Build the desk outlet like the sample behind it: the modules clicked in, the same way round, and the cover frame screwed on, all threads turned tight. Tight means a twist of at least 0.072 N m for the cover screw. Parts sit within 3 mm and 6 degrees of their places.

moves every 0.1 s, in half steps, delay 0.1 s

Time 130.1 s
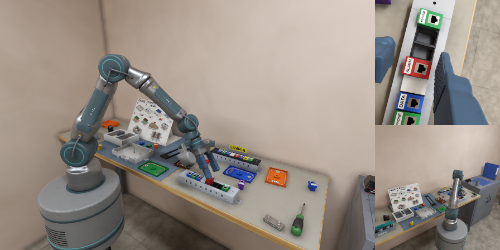C519 R524631447529593477438499422053e428513463

R492506509537498544500
R493508511540498547500
R500506516532498538500
R512506529519500521500
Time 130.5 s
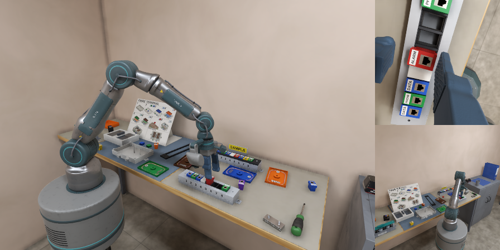C519 R524633450501600500439500421052e439521457

R515510529505500506500
R509520518
R502528506
R499528498
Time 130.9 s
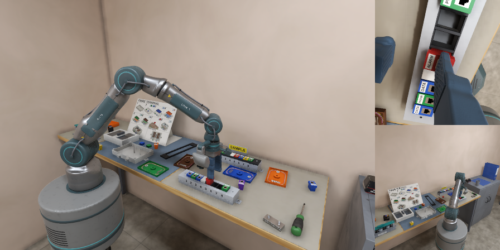C519 R526636453500600500439500421052e443524458

R497526500
R497520500
R499522498
R500518500
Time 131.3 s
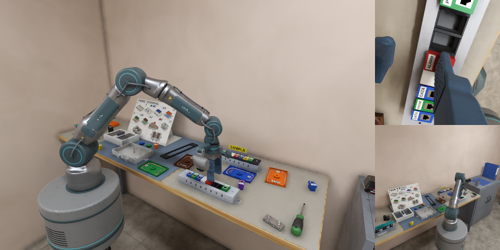C519 R526639453499600500439500421053e445525458

R500516500
R500520500
R500522500
hold
hold
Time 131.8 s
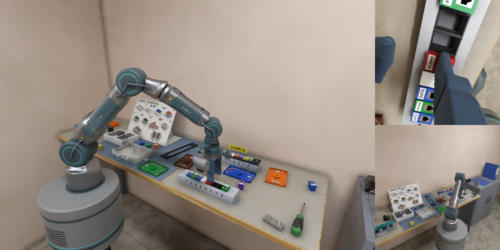C519 R526639453499600500439500421052e445526458

R500498500
R498474501
R492450506502498496500
R481436515501494494500
R460442533500490493500
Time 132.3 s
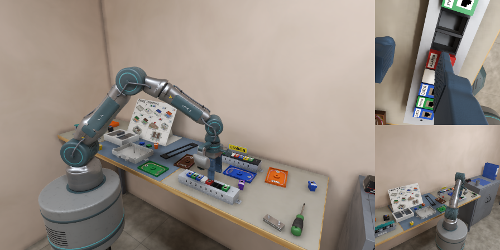C519 R526633454500600501440501420052e440521459

R445456553500486490500
R427470574500482483500
R418482586500478476500
R410490594502476473500
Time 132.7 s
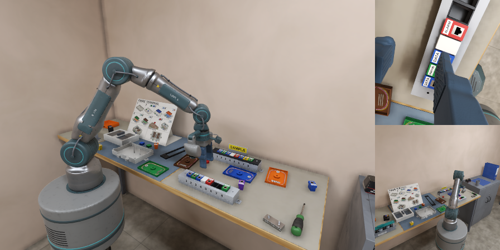C519 R514626466510599501449506414052e422510465

R408494597502472471500
R407496598503470471500
R407496598504468472500
R406496598507468474500
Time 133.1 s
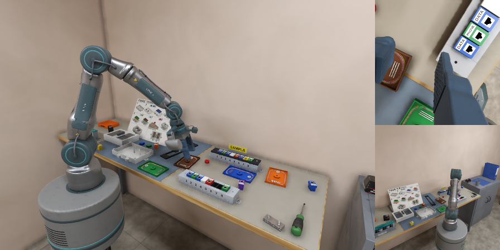C519 R493625489532594507472516405053e400503468

R402496597505466479500
R399496596505464488500
R394498592501462496500
R389498590499462504500
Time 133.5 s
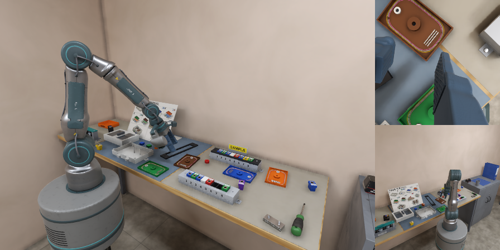C519 R473624508539590517498520402053e385500466

R384498588497462510500
R383498584494462514500
R379500580491460516500
R377500575493460513500
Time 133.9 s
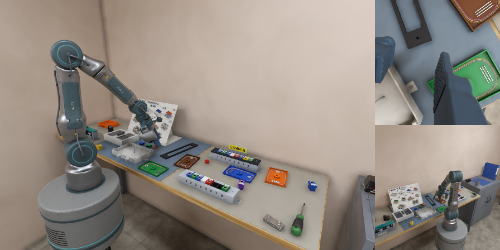C519 R452624523530593522520516403053e379500464

R375498570494460511500
R371498565495462511500
R369498563494462513500
R370498558490462513500
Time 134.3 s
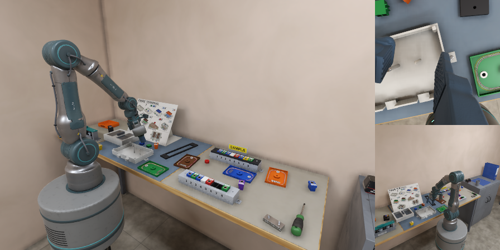C519 R424624538516596523547513413052e377500462

R368498555489464513500
R367498549486466512500
R365498546485468512500
R366498546483468509500
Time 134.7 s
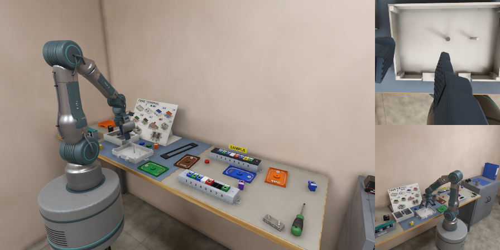C519 R401624547507598517564509424052e378500467

R367498547483470507500
R371502545483474506500
R375506542486478505500
R389514539488482505500
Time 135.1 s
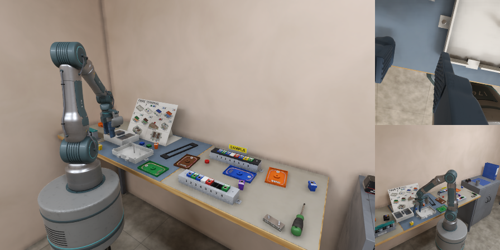C519 R371625557502600504579501438053e376501480

R405522534492484503500
R433536524495488504500
R461544515
R484530508499498503500
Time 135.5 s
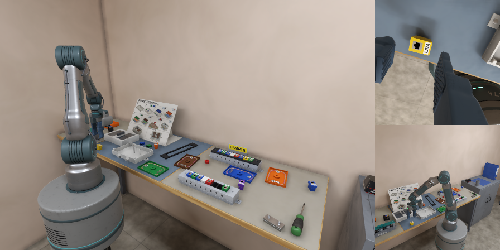C519 R356632563501600500584500445053e371505492

hold
hold
R501498497
R501502497
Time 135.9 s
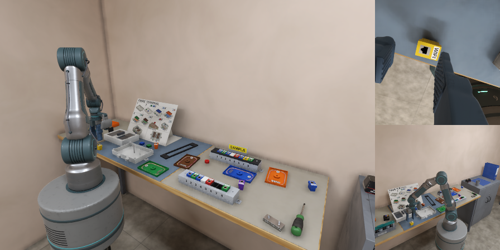C519 R356634563500600500584500445052e371505494

R503514493
R508528490500498500500
R508544490
R506552494
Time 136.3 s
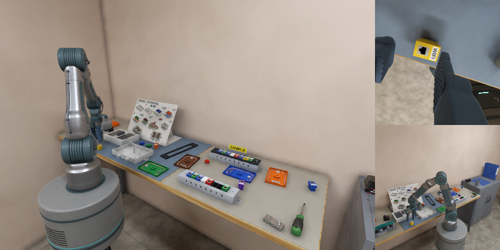C519 R357640562500600500584500446052e370506497

R502544496
R501528497500500500491
R499512498
R497504499
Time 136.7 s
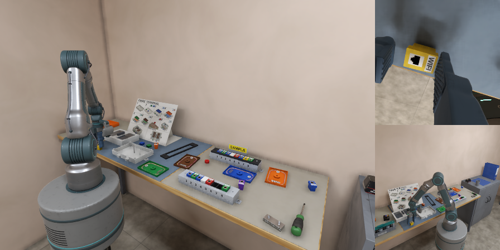C519 R357646562500600500584500446045e369508503

R497498499
hold
hold
R501496497501500502460
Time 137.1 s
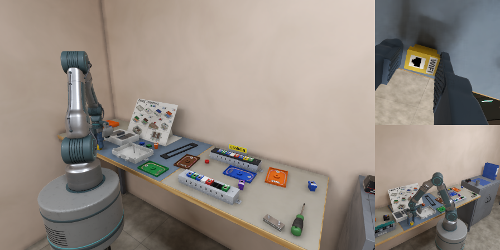C519 R356647562500600500584500446043e369508503

R501498497501500502460
R502498499502500499460
hold
R501498497500500500490
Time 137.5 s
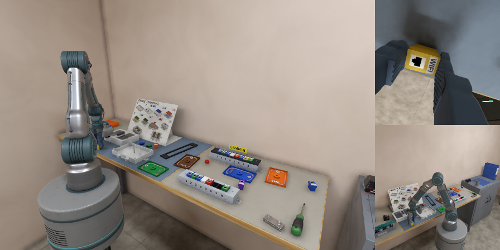C519 R356647562500600500584500446037e369508502

R501498497500500500490
R501498497500500500490
hold
hold
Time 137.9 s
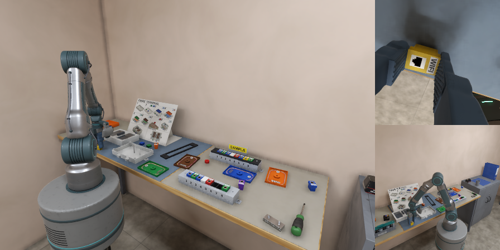C519 R356647562500600500584500446036e369508503

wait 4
R503498498
R505500497
hold
hold
hold
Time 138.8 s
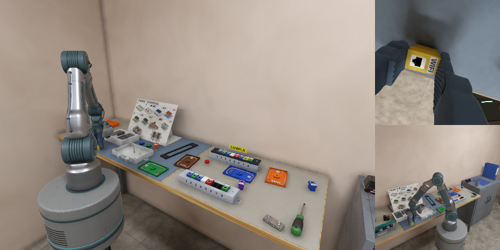C519 R357647562500600500584500446036e369508502

R502472496
R504442495
R514416491500508500500
R529408486503518501500
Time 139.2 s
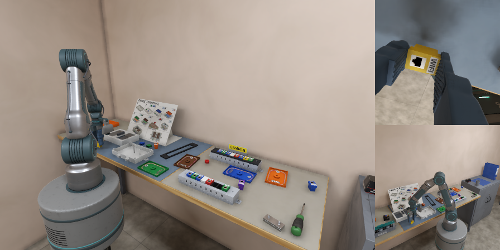C519 R358635561500600501582500443036e371505495

R559412477506532501500
R587424467508546501500
R612450460513558503500
R628472456516566502500
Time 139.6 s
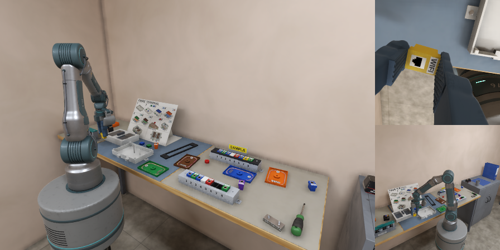C519 R377622555499600509558508419036e377501475

R634490452517574501500
R636496453519580500500
R635500454518584499500
R635500451519588499500
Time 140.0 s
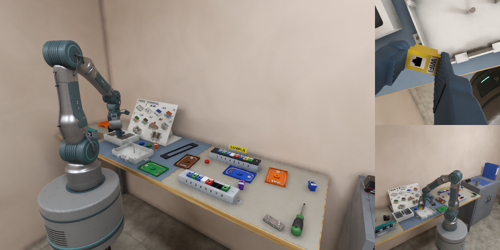C519 R404621546505598521506520402036e377500462

R633500451520590501500
R630498448520592501500
R628498447519592502500
R624498443518592502500
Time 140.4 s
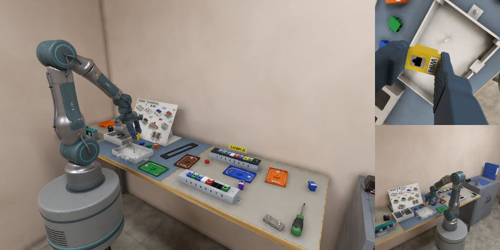C519 R430621536517595527446533422036e375500458

R620500441518592504500
R618500436519592505500
R615500434523592504500
R613498432527592503500
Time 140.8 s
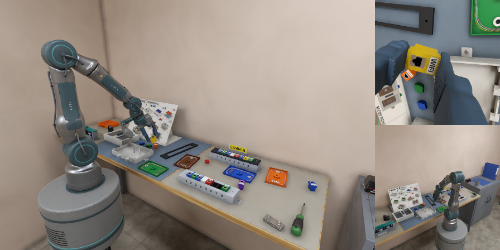C519 R454621523531592526410537476036e376500462

R612498429527592503500
R610498425528590503500
R610498422528590505500
R607500417529590508500
